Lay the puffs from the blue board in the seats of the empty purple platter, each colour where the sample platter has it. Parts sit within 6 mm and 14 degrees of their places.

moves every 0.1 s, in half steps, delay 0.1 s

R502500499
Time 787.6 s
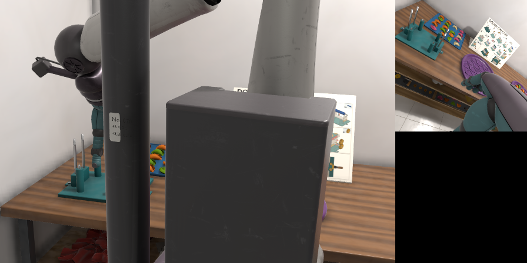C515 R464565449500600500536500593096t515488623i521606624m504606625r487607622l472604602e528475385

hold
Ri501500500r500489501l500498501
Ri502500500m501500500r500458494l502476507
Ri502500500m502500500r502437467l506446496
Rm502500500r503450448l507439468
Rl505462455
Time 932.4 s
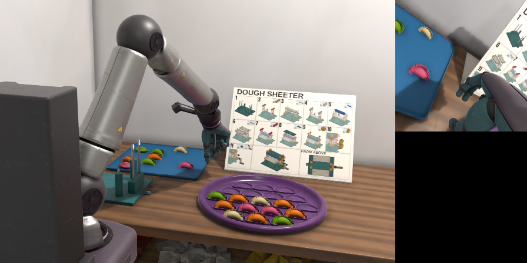C515 R515612581500600500537500593041t515519624i524575626m506574625r490540566l478539560e472513487

R396498611502506499500
R399498612502506499500
R399498614500506500500
R402498615500506500500
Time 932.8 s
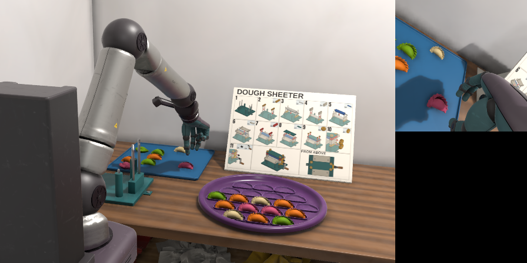C515 R500612599500600500540500592041t515519624i524575626m506574625r490540566l478539560e462516499

R402498615500506500500
R404500616500506500500
R407504617502506499500
R414512613
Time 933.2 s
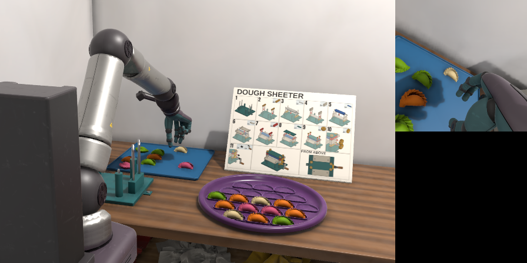C515 R485612617500600500543500590041t515519624i524575626m506574625r490540566l478539560e452523512

R422522601502504499500
R440530580
R458538554
R477534530500502500500
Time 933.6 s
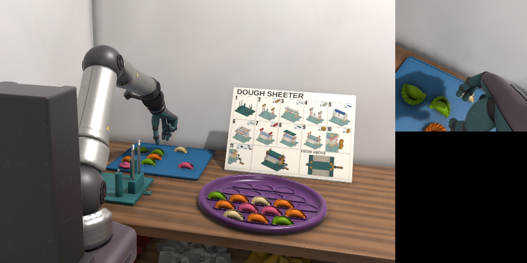C515 R473615633500600500545500589041t515519624i524575626m506574625r490540566l478539560e445533524

R490522512
hold
R500502500
hold
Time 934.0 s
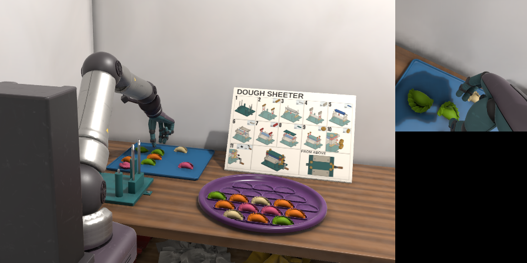C515 R471619636500600500545500589041t515519624i524575626m506574625r490540566l478539560e443538527

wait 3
R503498497
R505498496
hold
R505498496
hold
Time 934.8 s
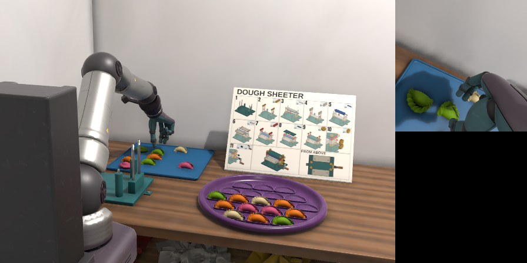C515 R471619636500600500545500589041t515519624i524575626m506574625r490540566l478539560e443538528

hold
hold
R500520500
R500538500
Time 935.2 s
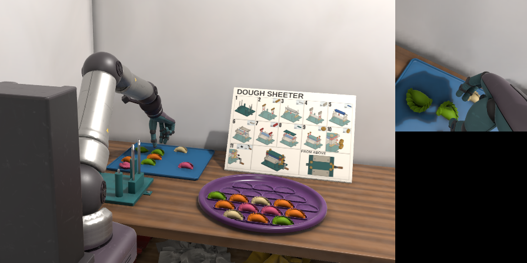C515 R472619635500600500545500589041t515519624i524575626m506574625r490540566l478539560e443538527

R500548500
R500538500
R499522498
hold
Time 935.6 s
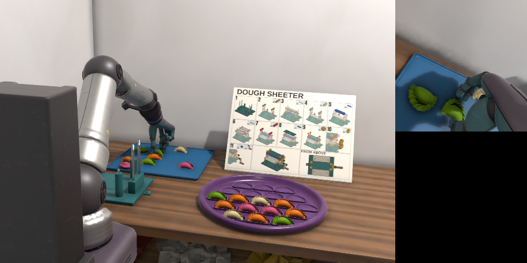C515 R471626636500600500545500589041t515519624i524575626m506574625r490540566l478539560e443540529

R501502497
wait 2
Rt500504501i500494500m500496501
hold
Rt500505500i500494500m500496500
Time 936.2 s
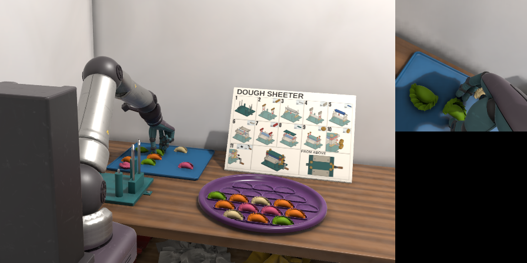C515 R471627636500600500545500589039t515520624i524574626m506573625r490540566l478539560e443541530

Rt500506500i500494500m500494500
Rt500501500i500499500
Rm500495500
Rt500505499i500496499m500499499
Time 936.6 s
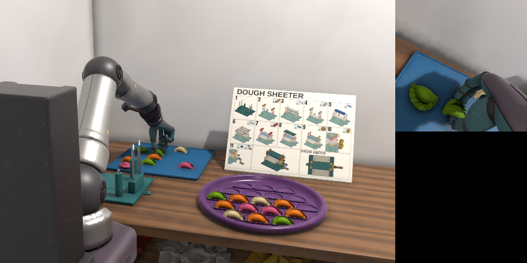C515 R471627636500600500545500589030t515523625i524568626m506567626r490540566l478539560e443541530

Rt500508498i500495499r500500498l501500498
R501492497r500500497
R501478497m500498499l501500497
R504456492t501505499r500501498
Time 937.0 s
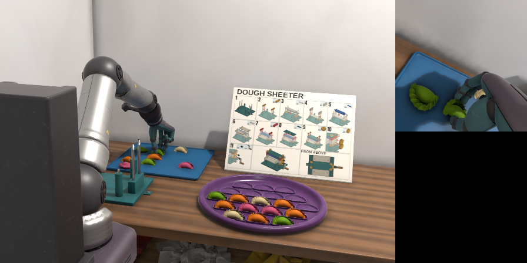C515 R471627636500600500545500589028t514524624i524567626m506567625r490540564l479539558e443541530

R511434483502498499500r500501498l500501498
R525426459
R548430427500496500500
R564446397500494500500
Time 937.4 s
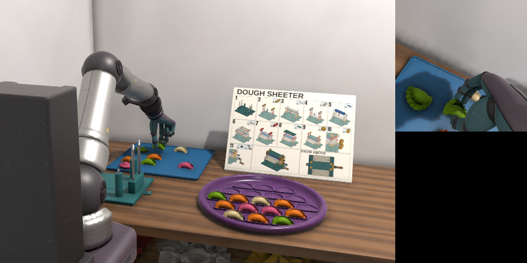C515 R473619634501600500545499589027t515525624i524567626m506567625r490541562l479540556e444536526

R580466381501492502500
R586482375501492502500
R592492372500492500500
R594496374498492501500
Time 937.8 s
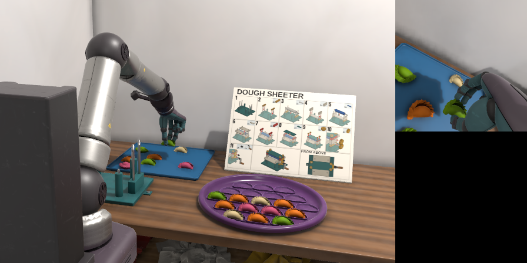C515 R483612618500600501542499591027t515525624i524566626m506566625r490541561l479540555e450524514

R597498375498492501500
R599498376500492500500t502505499r500500499
R601498380500492500500
R603498381
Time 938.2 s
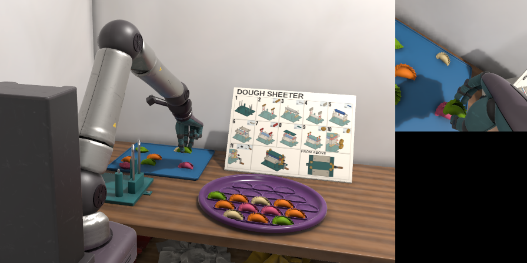C515 R498612598500600500538500593027t515525624i524566625m506566625r490541561l479540555e461516500

R606498384500494500500
R610500387500492500500
R613498390500492500500
R616498393500492500500
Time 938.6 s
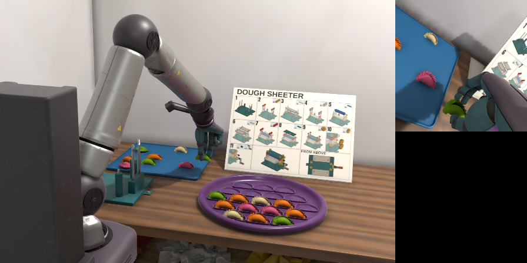C515 R514612580500600501535499594026t516525624i524566625m506566625r490541561l479540555e471513488

R617498395500492500500
R619500396500492500500
R621498400500494500500
R624498403500494500500
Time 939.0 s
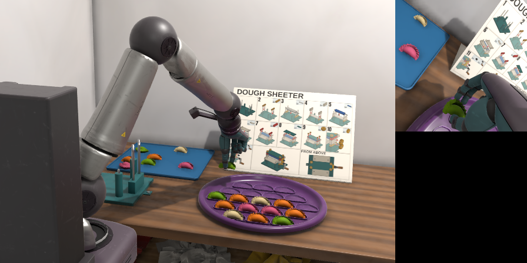C515 R532612564500600500530500595026t516525624i524566625m506566625r490541561l479540555e482514476

R625498405500494500500
R628498408500492500500
R629498410500492500500
R630502414500492500500
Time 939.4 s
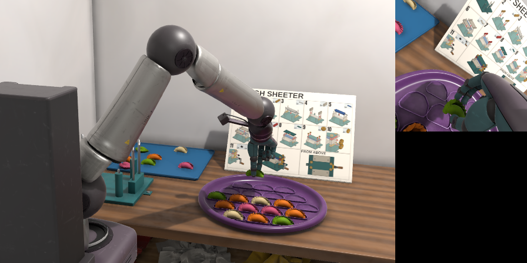C515 R552612550500600500527500596026t516525624i524566625m506566625r490541561l479540555e491518468

R631508416500494500500
R625516424500494500500
R612530433499494498500
R588540449
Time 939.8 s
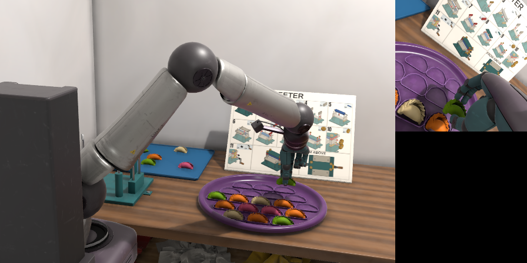C515 R572613537499600500523500597026t516525624i524566625m506566625r490541561l479540555e502526463

R558546466
R531538480
R514524491t500504499i499496499m500499500
hold
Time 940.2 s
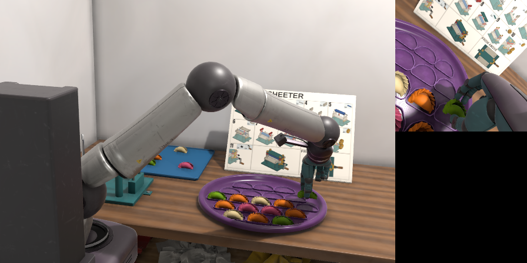C515 R584619530500600500521500598026t516525624i524566625m506566625r490541561l479540555e510534462

hold
hold
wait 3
R496498500
R494498500
